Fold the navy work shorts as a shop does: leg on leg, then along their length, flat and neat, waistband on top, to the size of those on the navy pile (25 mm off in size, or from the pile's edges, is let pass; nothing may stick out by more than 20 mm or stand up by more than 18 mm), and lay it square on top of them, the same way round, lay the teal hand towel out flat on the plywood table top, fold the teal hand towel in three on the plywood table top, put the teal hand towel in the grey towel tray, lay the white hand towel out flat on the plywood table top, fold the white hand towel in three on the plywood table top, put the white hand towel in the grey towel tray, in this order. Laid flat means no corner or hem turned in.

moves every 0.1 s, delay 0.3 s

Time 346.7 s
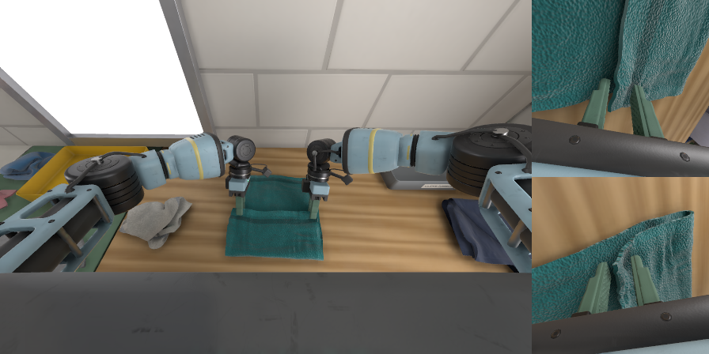C552 R541639317496588452493452413026e595553300 L481638322496587452493451413026e426570301 E500552

R502496524513500499506 L502496524513500499503
R502490525510500499500 L503490525510500499500
R502485526507500499503 L503485526507500499504
R502484527505500499500 L502484527504500500500
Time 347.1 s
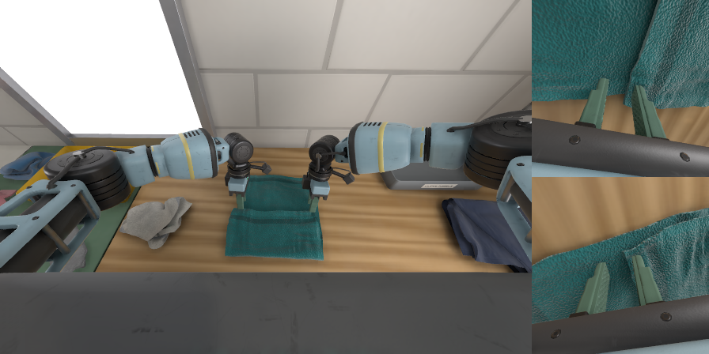C552 R541638324497596472493472404029e598547300 L481639328498596472492472404029e421567301 E500552

R502486527503500500500 L501487527503500500500e512488505
R502488527503500500500 L501488528503500500500
R503490527503500500505 L501490528503500500505
R503491528 L501491528503500500500
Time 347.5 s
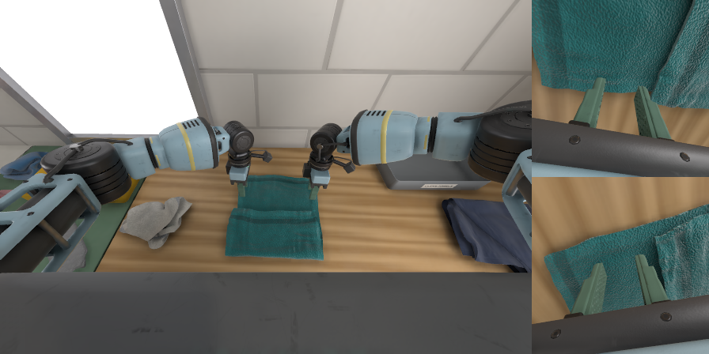C552 R542634335499599485492485401036e597544300 L483634339499599484492484402036e424563303 E500552

R503492528502500500500 L501492528503500500500
R502495522 L501494524
R501497515502500500500 L501497517
R501499508e494497502 L500499508501500500500
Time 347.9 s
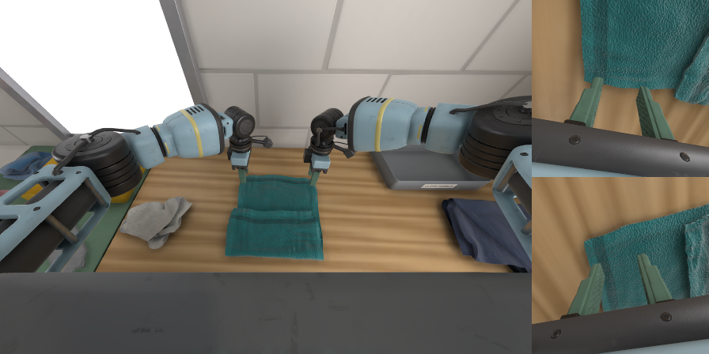C552 R544628348499599489492489401041e593544302 L483628353499599489492489401041e431560305 E500552

Re497496501
L499500500
hold
R501501500 L500501500
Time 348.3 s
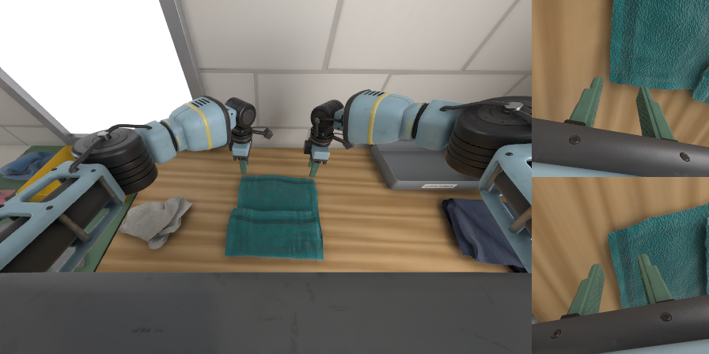C552 R544627355499600491492491401041e589544303 L483627360499600490492490401041e437559305 E500552

R501508500 L500508500
R501516501 L501516500
R501525501500500499500 L502525501
R501530501 L502530501
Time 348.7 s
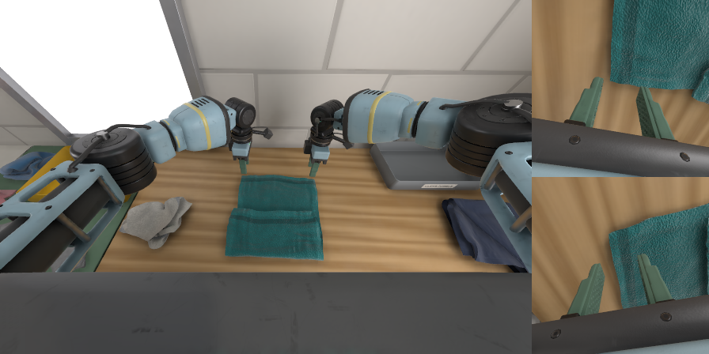C552 R544627356499600492492491401041e589544303 L483627360499600491492491401041e437559305 E500552

R501527501 L501527501
R501518501 L500518501
R501508500 L501508500501500499500
hold
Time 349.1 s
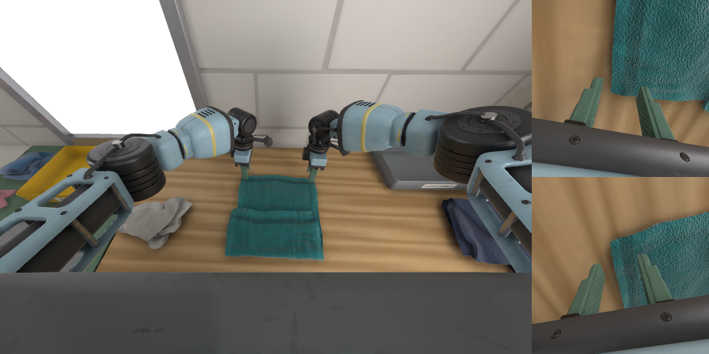C552 R545637356499600491492491401041e587550303 L484637360499600491492491401041e441564304 E500552

R500500500
hold
R500501500
R500502500 L500501500
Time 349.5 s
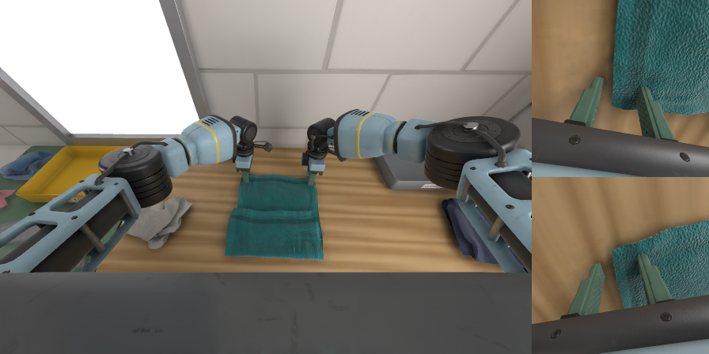C552 R545641356499600491492491401041e585553303 L484642360500600491492491401041e442567303 E500552

R500503500 L500503500
R500503500 L500504500
R500503500 L500503500
R500504499 L500503500
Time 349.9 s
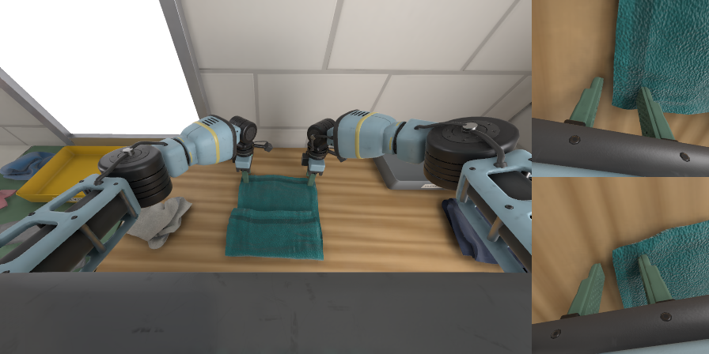C552 R545642356499600492492492401041e585553303 L484642360500600492492492401041e442567303 E500552

R500504499 L500504500
R500503499 L500504499
R500503500 L500504499
R500504500
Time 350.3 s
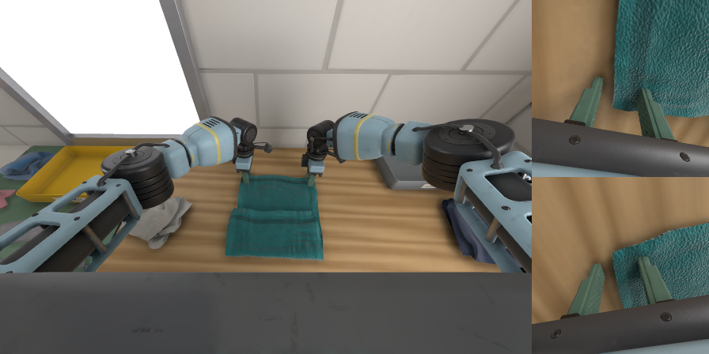C552 R545643356499600492492492401041e585554303 L484643360500600492492492401041e443568303 E500552

R500504500499500500496 L500504499499500500496
R500504499
R499503498499500500495 L499504498499500500493
R499503497 L499504496
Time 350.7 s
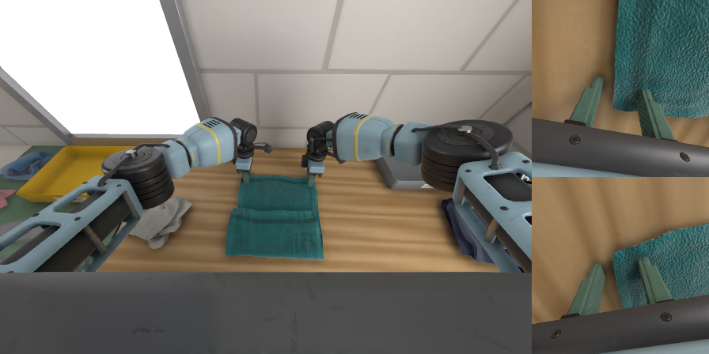C552 R545644356499600492492492401039e585555304 L484643361500600492492492401041e443568303 E500552

R500503496500500500495 L499503496499500500495
R500503495 L499503496
R500502497499500500495 L500503497500500501495
R500502497 L500503497
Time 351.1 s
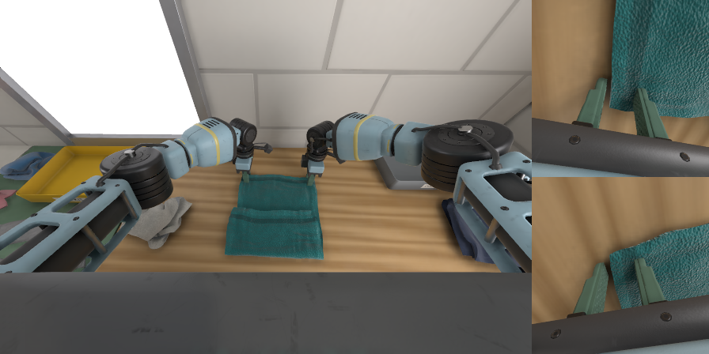C552 R545644356499600492492492401027e585554303 L484643360500600492492492401027e442568303 E500552

R500503498500500500495 L500503497500500500496
R500503497 L500503497
R500503498500500500495 L500503497499500500495
R500503498 L499503497
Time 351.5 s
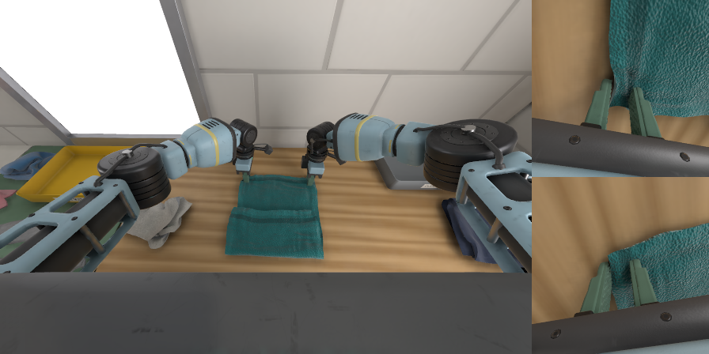C552 R545644354499600491492491401018e586554303 L484643359499600492492492401018e441568303 E500552

R501503498500500500494 L499504497500500500493
R501503496500500500494 L499504495500500500493
R501504495 L499504495
L499504496
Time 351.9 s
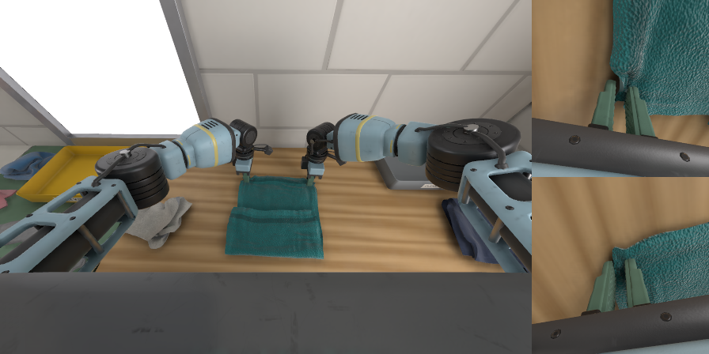C552 R544644354499600491492491401007e586554303 L484643358499600491492491401007e440568303 E500552

hold
R500503498 L499503498
hold
hold
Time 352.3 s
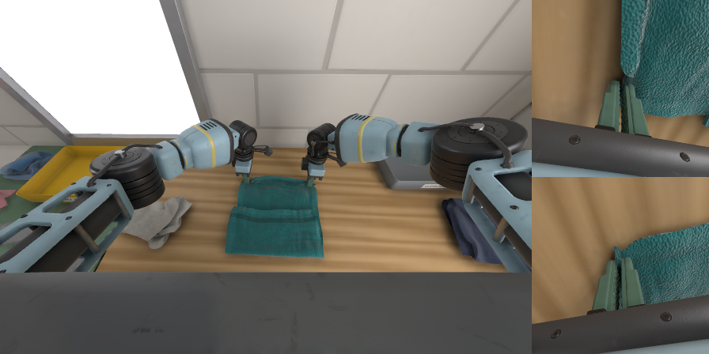C552 R545643352499600492492492401005e588553303 L484643357500600492492492401005e438568303 E500552

R501503499
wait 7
R501497498501500500500 L499498497501500500500
R500490497503501499500 L498491496503500500500
R500481495506501499500 L498483495506500500500
R500476493507500499500 L498477493507500500500
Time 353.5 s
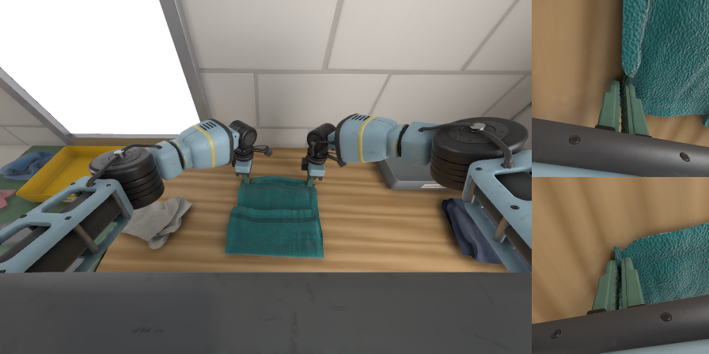C552 R544643352499600492492492401005e588553303 L484643357500600492492492401005e438568303 E500552

R500474490506500500500 L498476489507500499500
R499475487506500500500 L498476487506500499500
R499477485506500499500 L498477485506499499500
R498479483506500499500 L499479483505500500500e479487497
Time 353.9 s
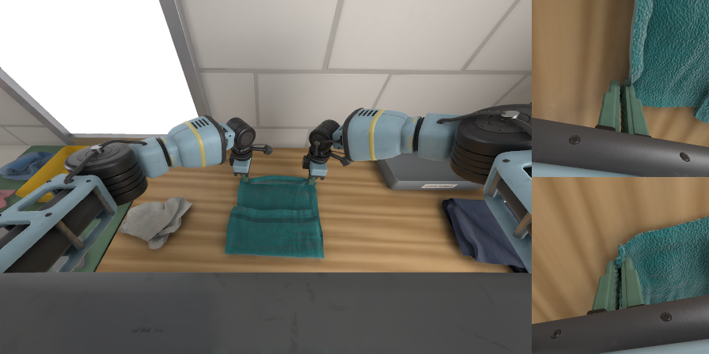C552 R544636350500600499492499400005e593546302 L483636354500600499492499400004e429565303 E500552

R498482481505500500500 L498483481505500500500e482488497
R499486480504500500500 L498486480504500500500
R499489478504500499500 L498488478504500500500
R498491476504500499500 L498490476504500500500
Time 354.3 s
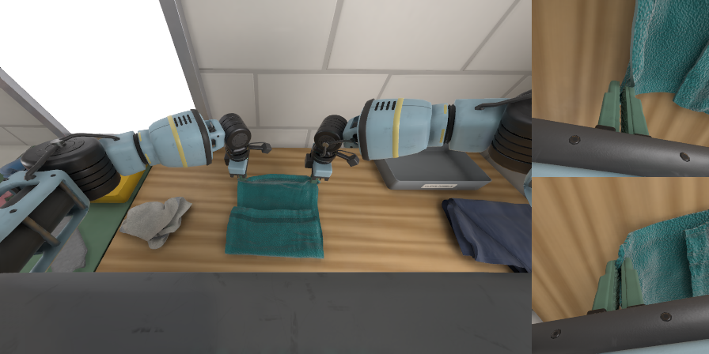C552 R544627345501600507492507401005e600537299 L483627349501600508492508401004e418560302 E500552

R498493480503500500500e506489495 L498494479
R499496485502500500500 L499497485501500500500
L499499493501500500500
R500500498
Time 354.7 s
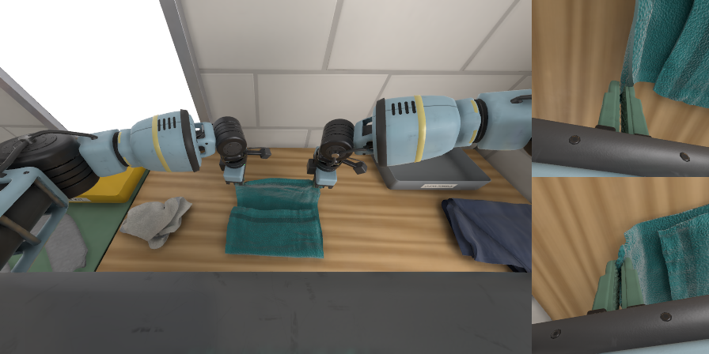C552 R543621334501599515492515402005e605531296 L482621339501599516492516402004e411557300 E500552

hold
hold
hold
hold
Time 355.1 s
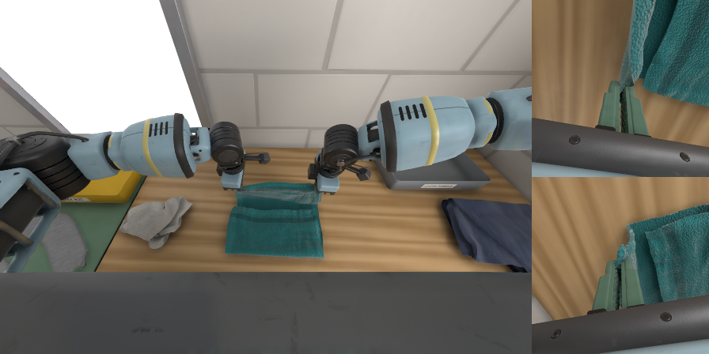C552 R543620331501599517492517402005e606529295 L481620335501598517492517402004e409557300 E500552

hold
R500499495501500500500 L500498494501500500500
R499497489502500500500 L499497487502500500500
R498496483503500499500 L499496481503500499500
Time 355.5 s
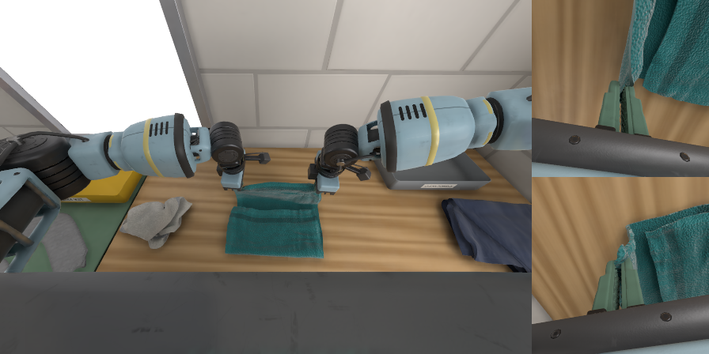C552 R543620330501599517492517402005e606529295 L481620335501599517492517402004e409557300 E500552

R498496479504500499500 L498496477504500499500
R498498478504500499500 L498497476504500500500
R498499478504500500500 L499499476504501500500e493498498
R499501479504500500500 L499501477504500500500
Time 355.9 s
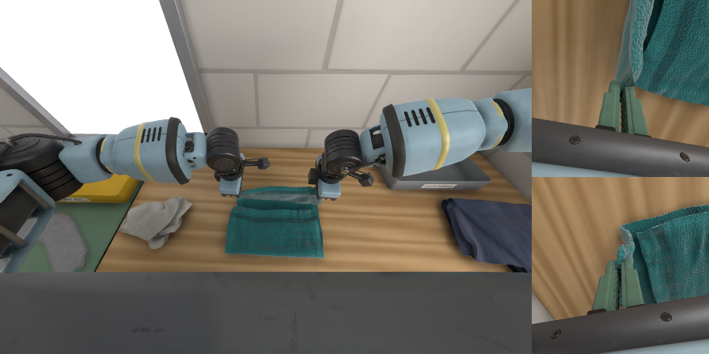C552 R542618325502598520492520402005e607528294 L481618329502598520493521402004e406557299 E500552

R499503479504500499500e498499501 L498502477504500500500
R498506479504500499500 L498505476504500500500
R498509479504500499500 L498509477504500499500
R498512479504500500500 L498512478503500499500
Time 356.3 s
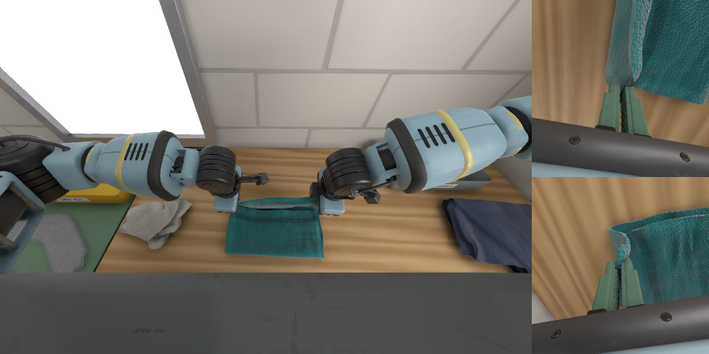C552 R542618315502596526492526404005e608527293 L481618318502596527492527404004e403556297 E500552

R498512481504500500500 L498512479504500500500
R499514482504500500500 L498514479504500500500
R499515483504500499500 L499515480504500500500
R499517484504500499500 L498516482504500500500
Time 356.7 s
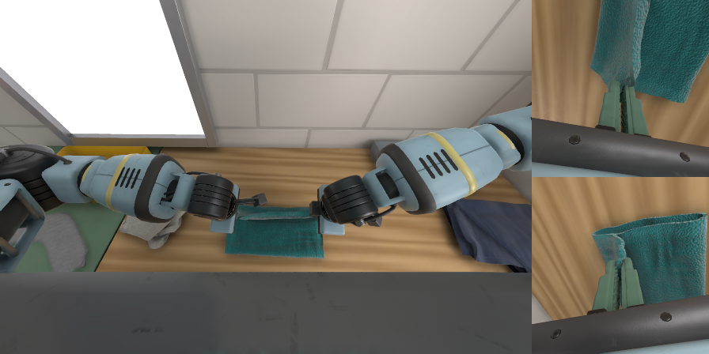C552 R541621308503595532492532405005e607530295 L480621310503595531492532405004e402560296 E500552

R499518484504500499500 L499517483504500499500
R499519486504500500500e497532502 L499519484503500499500
R499519487503500500500e498532501 L499520485503500500500
R500516490502500500500 L499516489
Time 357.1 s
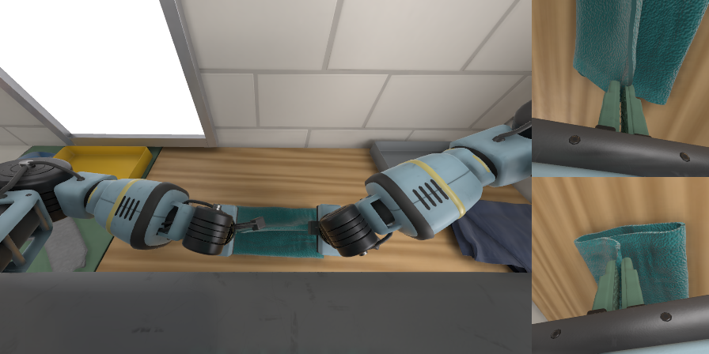C552 R540629299503593538493538408005e603538297 L479629301503592538492538408004e402566294 E500552

R500512494 L499511493501500500500
R500506498501500500500 L499506497
hold
R500500500
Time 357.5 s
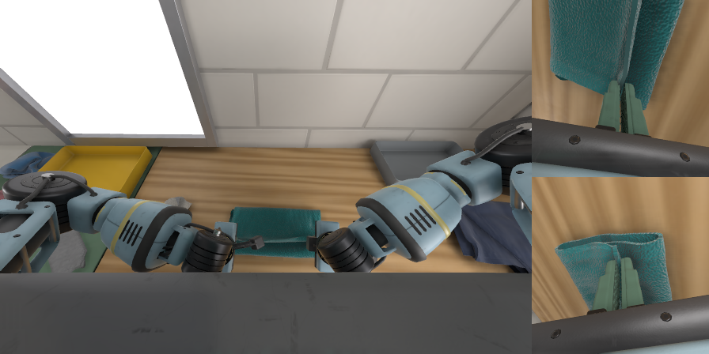C552 R540635294503591541493541409005e602549298 L479635295504591541493541409004e403573292 E500552

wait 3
R499500499 L499500499501500500500
R498501497500500499500 L498500498
R498501496 L497501497
R498501497 L497501497
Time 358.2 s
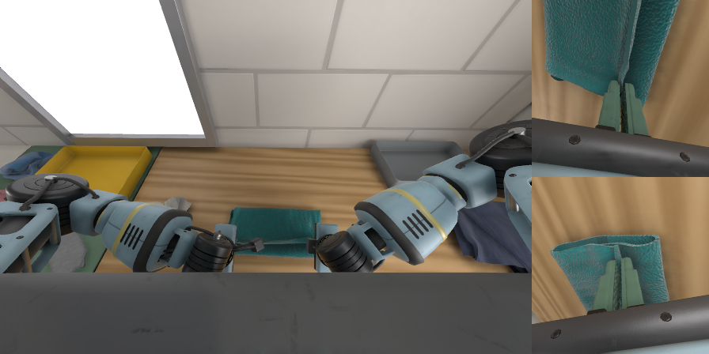C552 R540637294503591542493542410005e601551298 L478637294504591541493542409004e403574292 E500552

R499501498
hold
R500500500
hold
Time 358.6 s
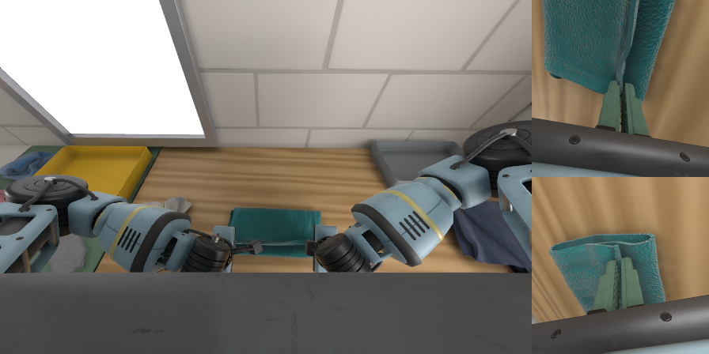C552 R539637293504591542493542410005e600552299 L478637293504591542493542410004e403574291 E500552

R500500500500500500504 L499500500500500500504
R500500501 L500500501e501496502
R500499502500500500514 L500499503500500500514
R500498504499500500500 L500498505499500500500
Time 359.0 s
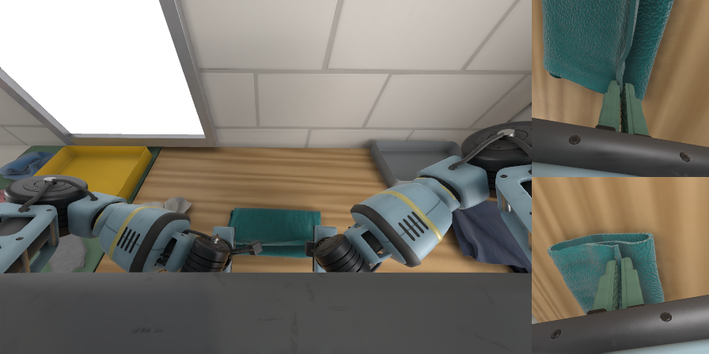C552 R539637292504591542493542410005e599552299 L477637293504591542493542410005e402574291 E500552

R500498505499500501505 L500498505499500500506
R500498504 L500499504499500501500
R500498503 L500500503
R500499501499500500500
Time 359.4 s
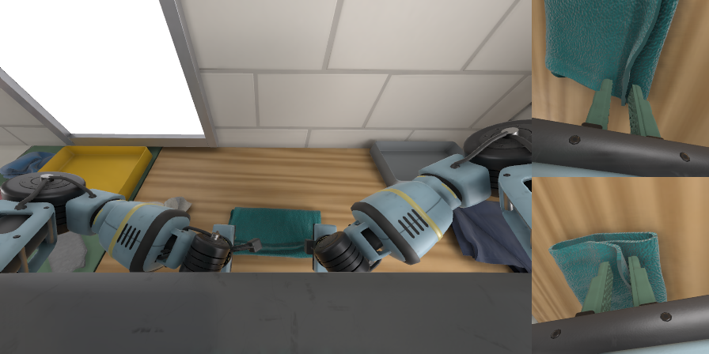C552 R539637294504591541493541409025e600551299 L477637295504591542493542409026e402573292 E500552

hold
R500500500500500500500
hold
hold
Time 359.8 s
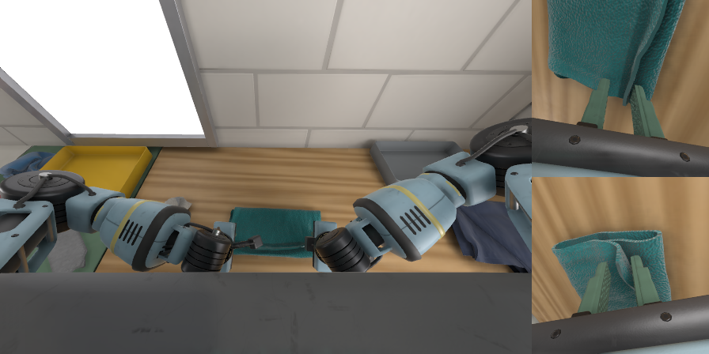C552 R539636294503592540492540409026e601550298 L477636296503591541492541409026e402572292 E500552

R500501496496500500500 L500500496496500500500
R499502491492500500500 L500500490491500500500
R498502484488500501500 L499500484487500500500
R498501478485500502500e504494498 L498500478484500501500
R498500474483500502500e504493498 L498500474484500502500
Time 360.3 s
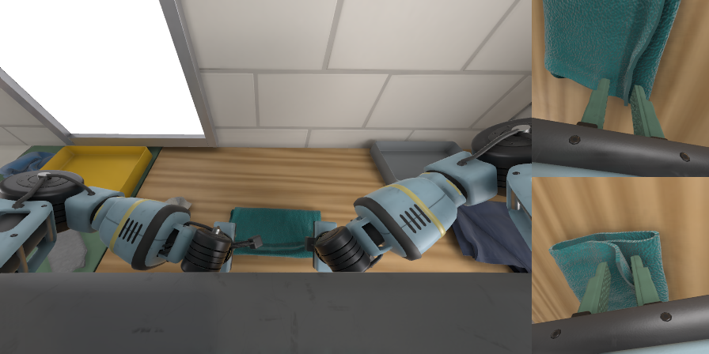C552 R539636293503593537493537407026e601550298 L477636294503593537492537408026e402572292 E500552

R498498474484500501503 L498498474485500502503
R498490482487500501500 L499490482487500501500
R499481492492500501505 L499481492491500500505
R500475498495500501500 L500476498495500500500
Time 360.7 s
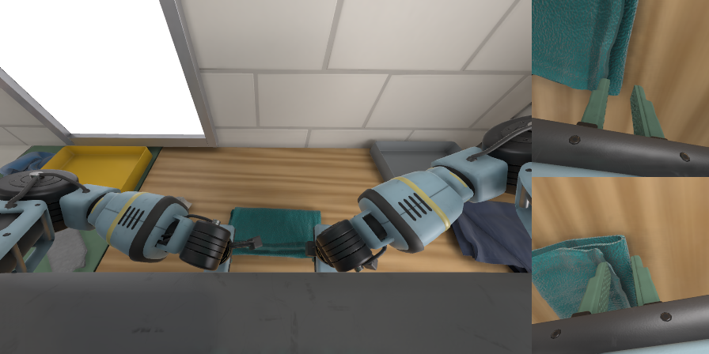C552 R538637284501599516492516402027e603548297 L477636285501599516492516402026e401571292 E500552

R500474501496500501507 L500475501496500501507
R500476505497500500500e505479496 L500476505497500501500
R500478509497500500506e504479496 L501478510498500500506
R500479514e505481495 L501479515
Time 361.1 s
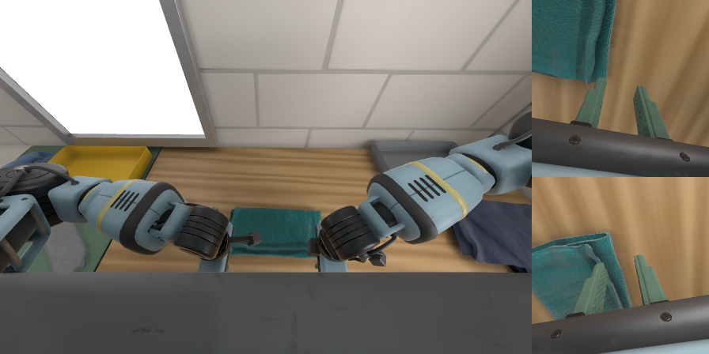C552 R538628281500600504492504400040e606543296 L476628281501600504492504400040e400568293 E500552

R501481516498500500504 L501481516498500500503
R502484515 L501485515
R502490511 L501490511
R501495506 L500495506
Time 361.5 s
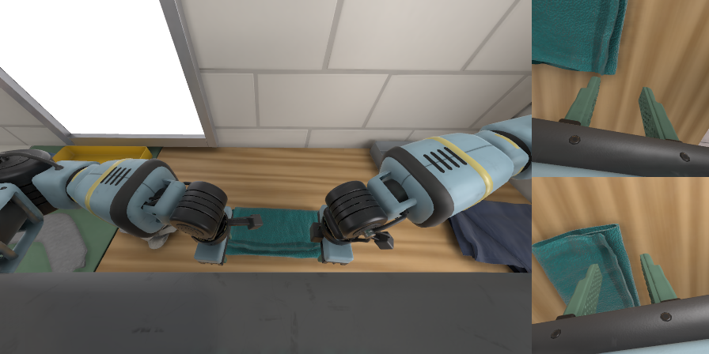C552 R538619285500600501492501400051e608534294 L477618286501600501492501400050e400561294 E500552

hold
hold
hold
hold
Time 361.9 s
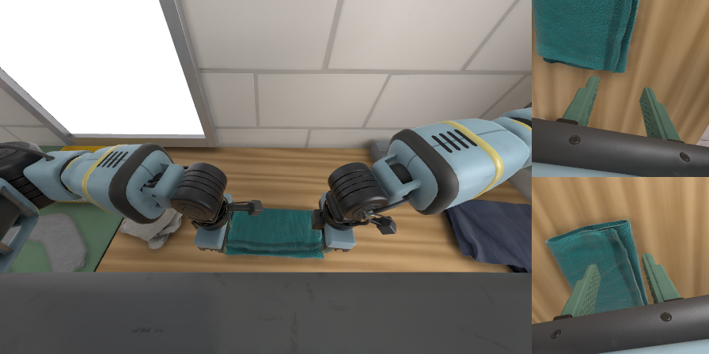C552 R538615289500600500492500400050e610531292 L477615290501600500492500400050e400558295 E500552

R500504507500500500508 L501504508500500501510
R500507514500500500525 L503508516500500501529
R500512520 L504513522e504501502
R501516523500500500524 L504516525500500500540
R501519521 L504519524500500500540
R500521518500500500514 L504521520500500500540
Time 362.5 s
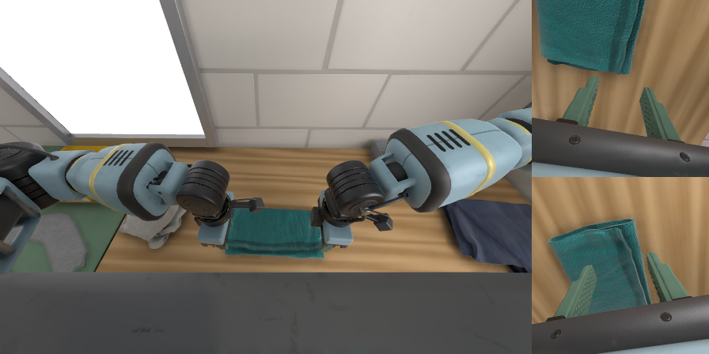C552 R538616291500600500492500400060e610532293 L477616292500600500492500400050e401559296 E500552

R500522514e493510505 L503522516
R500523510 L502523512
R500525506 L502525509
R500527504 L502527507
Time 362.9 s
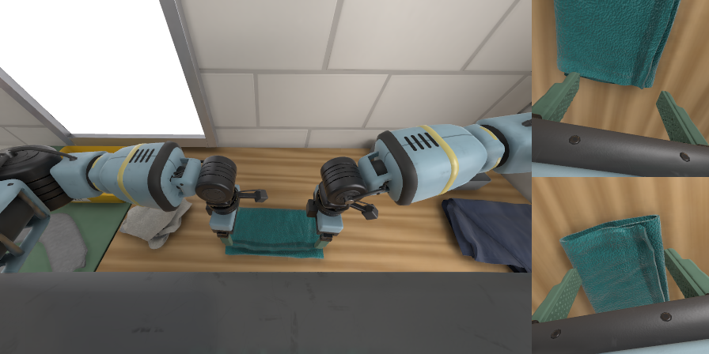C552 R538624301500600500492500400104e608537294 L479624303499600499492499400098e403561296 E500552

R500523503 L501523504
R501517501 L500516502
R500508500 L500508501
R500503500
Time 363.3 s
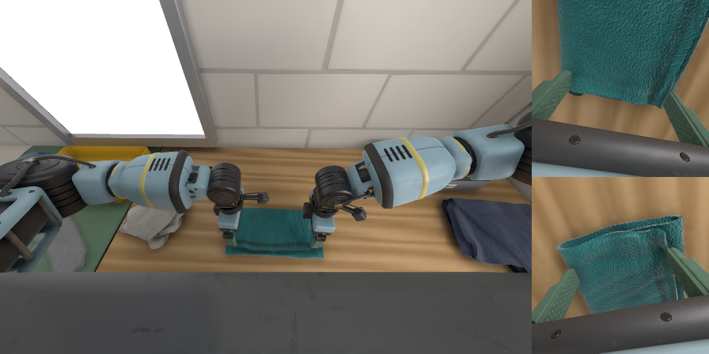C552 R538635304500600500492500400104e606543296 L480635308499600500492500400110e405567296 E500552

hold
hold
hold
R500501500 L500501500
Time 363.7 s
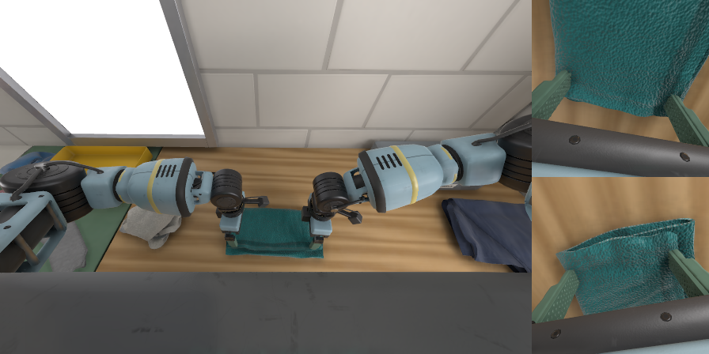C552 R538640304500600500492500400104e605546296 L480640308499600500492500400110e406569295 E500552

R500502500 L500503500
R500503500 L500504500
R500504500 L500504500
R500504500
L500503500
R500502500
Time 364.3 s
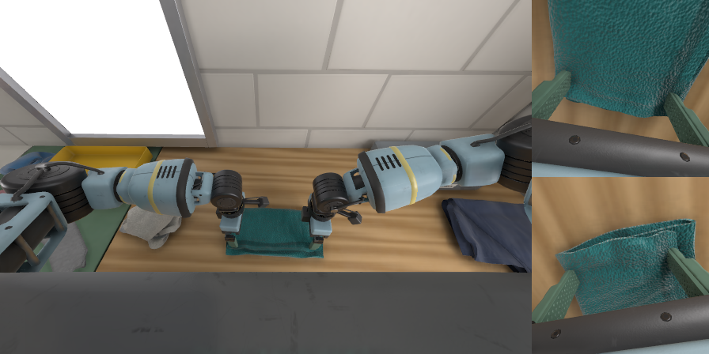C552 R538640304500600500492500400104e605546297 L480640308500600500492500400110e406569295 E500552

hold
R500502500
R500503500 L500503500
hold
hold
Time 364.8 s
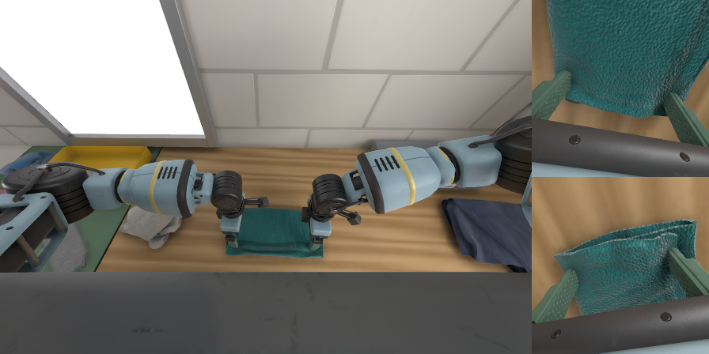C552 R538641305500600500492500400104e605547297 L480641308500600500492500400110e406570295 E500552

hold
L500503499
R500503500
hold
L500503500
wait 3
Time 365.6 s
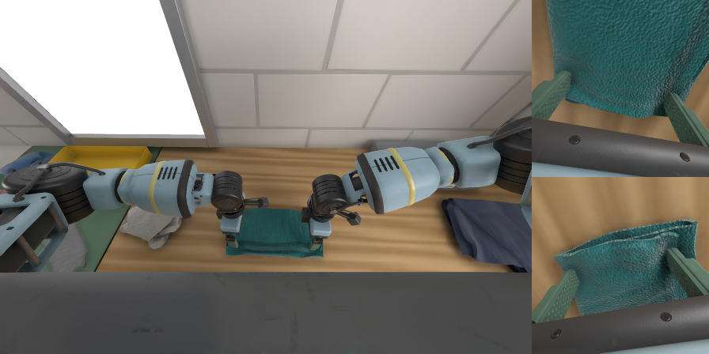C552 R538642305500600500492500400104e605547297 L480641308500600500492500400110e406570295 E500552

hold
R500491500 L500493499
R499480499 L499482499
R499471499 L497473500
R498468499500498500497 L496468500499500499495
R495473500500492500500 L493471500
R492481500499486500496 L489477499500500500494
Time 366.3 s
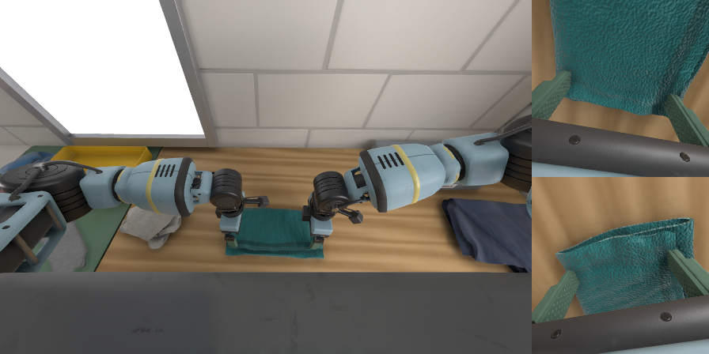C552 R538637304500600500492500400104e606545296 L480638308499600500492500400110e406568295 E500552

R487485501499483500500e489488505 L486481499
R484487501500484500497e485489507 L483483499500500500495
R480488501500484500500e483492508 L479485499
R478490501500483500497e481494508 L477486499499500500496
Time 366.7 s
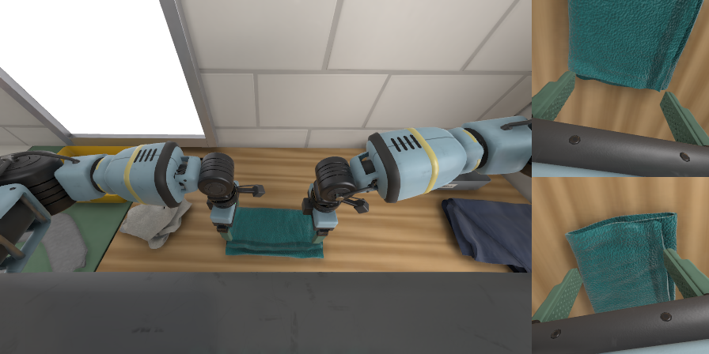C552 R536626304500600500503500400096e606538296 L477626308500600500492500400101e401562295 E500552

R477491501500483500500 L477486500
R476493501500483500496 L476489498500500500495
R475495501500484500500 L475490498
R475496501500484500500 L475489499500500501496
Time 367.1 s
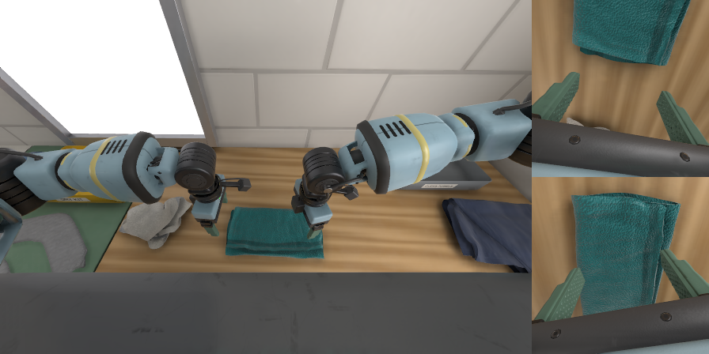C552 R528621305500600500528500404090e599534299 L469618307501600500492500400092e393558291 E500552

R476498500499483500500 L476489499
R477499501499483500495 L477490498500499500496
R478500501500483499500 L478490498
R478500501500483499500 L478490498499499500497e484490484
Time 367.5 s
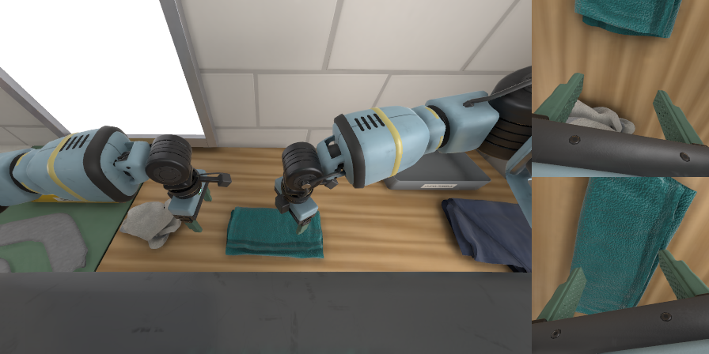C552 R518619305500600500550500414086e590534302 L458614307500600500492500400083e384554285 E500552

R477500501499483499500 L477490498
R477501501499484499496 L477491497500498500496
R477501501499484499500e474501503 L477491497
R476500501500483499500 L477491497500498500497
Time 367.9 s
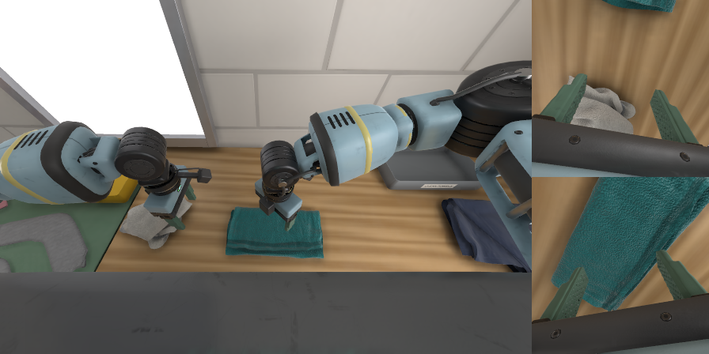C552 R508618305502600499571498429081e580535305 L448609306500600499493499400076e377551278 E500552

R476500501500483499500 L477491497
R475501500499483499496 L477492497500499501496
R476501501499484499500 L477493496500499500500
R475501501499484499500 L476493496500498500497
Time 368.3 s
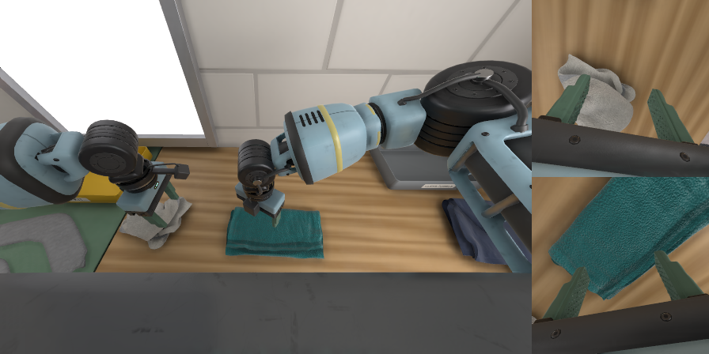C552 R500618306503600499584496446077e569535306 L440605305501600500495500400069e370548269 E500552

R474502501499483499500 L476493496
R475502501500484499497 L477494496500499500500
R480501501500487499500 L481496497500499500500
R486501500500491500500 L487497498
